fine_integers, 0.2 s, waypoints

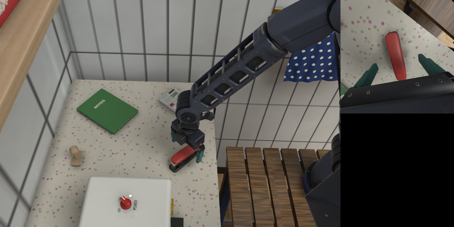R 220 441 65, 0 0 -100, -71 -71 0, 110. Camera -451 480 1042, 65 2 -76, 4 -100 1
21963,44050,6525,-29020,12023,-56,11000

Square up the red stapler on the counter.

21965,44053,2757,-29022,12017,-59,11000
